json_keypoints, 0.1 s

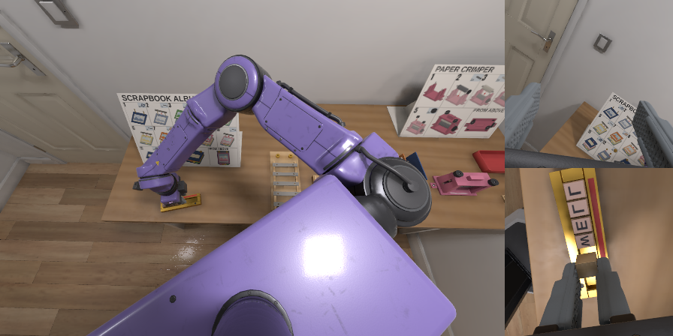R 410 79 862, 0 0 -100, 93 -36 0, 19. L 331 435 1260, 96 -27 -7, -23 -92 32, 94. Base. Head -33 64. Camera 102 -34 1529, 36 -24 -90, -54 -84 0
{"right": {"points": [410.4, 79.0, 982.4, 391.9, 86.3, 862.4, 428.6, 72.2, 862.3]}, "left": {"points": [215.3, 467.6, 1268.9, 317.3, 383.0, 1278.5, 343.9, 487.8, 1242.4]}, "base": [0.0, 0.0, 0.000], "head": [-0.576, 1.122]}

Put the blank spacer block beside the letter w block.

{"right": {"points": [410.8, 79.0, 980.2, 393.8, 85.7, 860.2, 427.6, 72.7, 860.2]}, "left": {"points": [215.3, 467.7, 1268.9, 317.3, 383.1, 1278.5, 343.9, 487.9, 1242.4]}, "head": [-0.573, 1.121]}
